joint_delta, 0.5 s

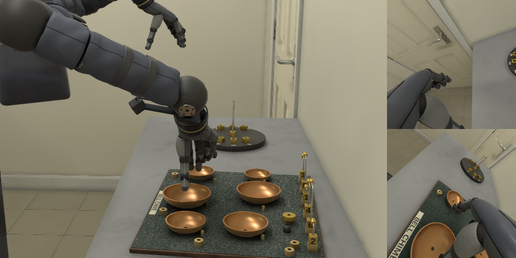R joints 66 120 -94 113 134 -51 -84, 260 -488 63, 0 0 -100, 61 79 0, 96, tips 15 -12 123, 24 106 124, 6 106 126, -9 40 65, -22 40 59. L joints 94 39 -74 123 66 -98 78, 484 105 247, 0 0 -100, -100 0 0, 96, tips 15 12 123, 21 -106 124, 4 -106 125, -13 -107 122, -28 -104 102. Torso joints 699. Base. Camera -248 -1460 491, 45 85 -29, 88 -47 0

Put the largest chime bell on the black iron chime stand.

R507502501482508467470500t500501501i500500500m500500500r500500499l500500500
